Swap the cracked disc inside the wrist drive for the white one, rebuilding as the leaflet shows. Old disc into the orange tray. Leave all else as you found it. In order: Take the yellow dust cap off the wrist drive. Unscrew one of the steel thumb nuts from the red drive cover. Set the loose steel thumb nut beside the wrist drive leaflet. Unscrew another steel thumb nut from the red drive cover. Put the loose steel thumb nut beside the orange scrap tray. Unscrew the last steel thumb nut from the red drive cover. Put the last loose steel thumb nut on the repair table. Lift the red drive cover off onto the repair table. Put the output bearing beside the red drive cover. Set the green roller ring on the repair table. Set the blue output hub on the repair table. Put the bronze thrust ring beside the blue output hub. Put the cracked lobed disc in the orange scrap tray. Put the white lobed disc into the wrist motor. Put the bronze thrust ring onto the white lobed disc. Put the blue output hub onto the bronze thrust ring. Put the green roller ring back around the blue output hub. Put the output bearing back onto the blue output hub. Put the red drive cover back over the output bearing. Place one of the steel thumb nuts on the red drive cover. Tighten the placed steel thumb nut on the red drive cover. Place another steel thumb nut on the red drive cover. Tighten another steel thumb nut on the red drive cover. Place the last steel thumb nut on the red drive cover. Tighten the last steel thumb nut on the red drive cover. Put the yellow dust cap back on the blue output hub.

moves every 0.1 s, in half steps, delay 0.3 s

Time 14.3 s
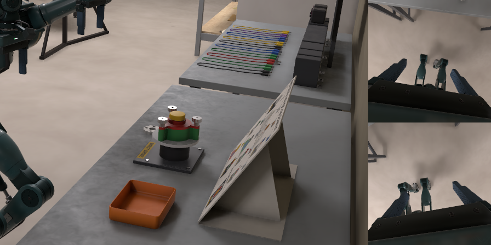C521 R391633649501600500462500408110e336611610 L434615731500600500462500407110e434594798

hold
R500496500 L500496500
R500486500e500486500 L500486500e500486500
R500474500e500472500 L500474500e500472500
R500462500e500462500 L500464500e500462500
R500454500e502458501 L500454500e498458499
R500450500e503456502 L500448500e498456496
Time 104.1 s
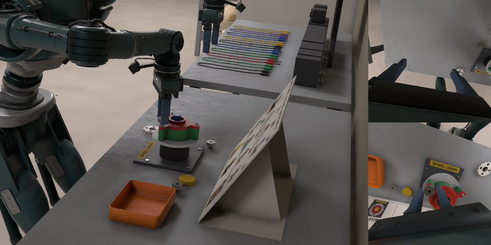C521 R499648627500600500499500600033e456582566 L532622730500600500472500404110e481576785

R498500499498616499500
R500500500500616500500
R500500500500618500500
R500500500499616502500e502490504
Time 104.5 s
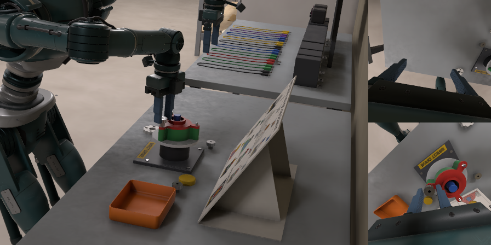C521 R499648627500600500577500564033e456581566 L532622730500600500472500404110e481576785

R500500500499608502481
R500500500500568500500
R500500500500524500500
hold
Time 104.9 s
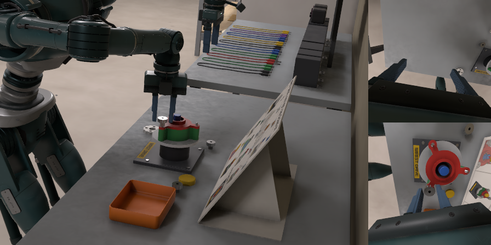C521 R499648627500600500599500483033e456579566 L532622730500600500472500404110e481576785

hold
hold
R500500500500450500500
R500500500500400500500
R500500500500384500500
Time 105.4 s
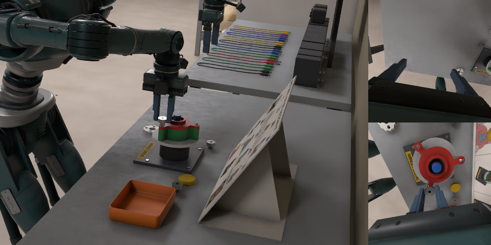C521 R499648627500600500596500473025e456579566 L532622730500600500472500404110e481576785

R500500500502384501500
R500500500502384501500e500500500
R500500500502382501500
R500500500501384498500
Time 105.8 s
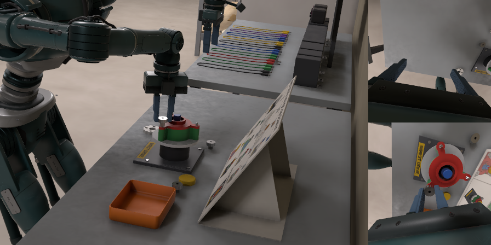C521 R498648627500600500591500541025e456581566 L532622730500600500472500404110e481576785

R502500501503384500500
R502500501503384500500
R502500501503384500500e500502500
R502500501503382500500
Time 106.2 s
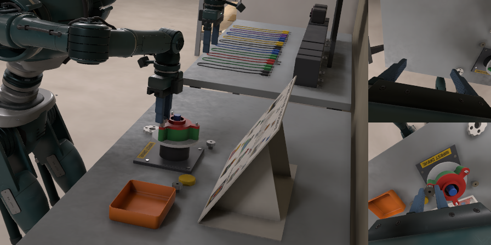C521 R498648627500600500526500596025e456582566 L532622730500600500472500404110e481576785

R502500501503382500500
R502500501503384500500
R502500501502382501500e500500500
R502500501503382502500
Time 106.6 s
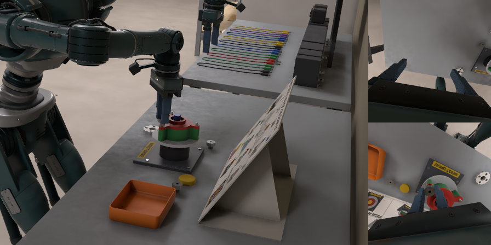C521 R498648627500600499442501581025e456583566 L532622730500600500472500404110e481576785

R502500501503384502500
R502500501502384501500
R500500500502384501500
R500500500502384501500e500500500
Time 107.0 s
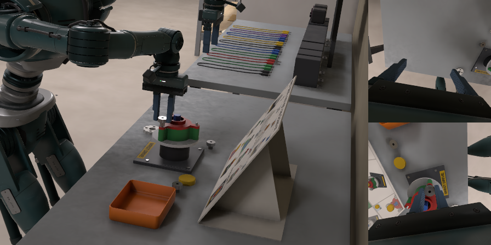C521 R499647627500600500400500495025e456583565 L532622730500600500472500404110e481576785

R500500500502384501500
R500500500502384501500
R500500500502384501500
R500500500500382500500e500498500
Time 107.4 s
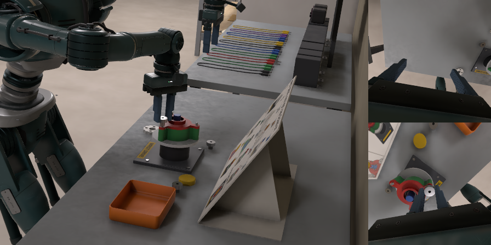C521 R499647627500600500432500427025e456584565 L532622730500600500472500404110e481576785

R500500500503382500500
R500500500503382500500
R500500500502392501514
R500500500500432500508
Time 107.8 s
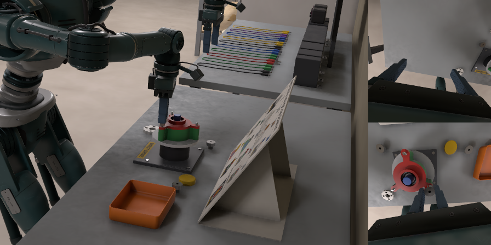C521 R499647627500600500514500401025e456584565 L532622730500600500472500404110e481576785

hold
hold
R500500500502508501500
R500500500502550501500e498492499
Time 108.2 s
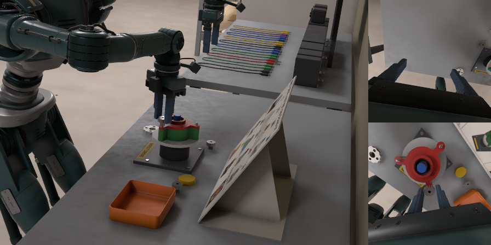C521 R499647627500600499570499428033e456585565 L532622730500600500472500404110e481576785

R500500500500594500500
R500498500498614499500
R500500500497616500500
R500500500499618502500
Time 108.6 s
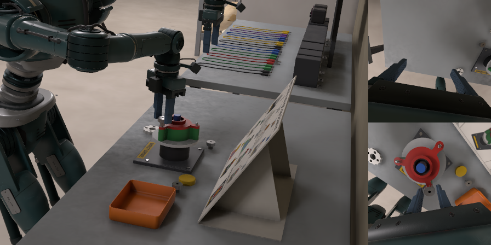C521 R499647627500600500549500413033e456584565 L532622730500600500472500404110e481576785

R500500500500618500500
R500500500498618499500
R500500500500618500500e498492499
R500500500500618500500
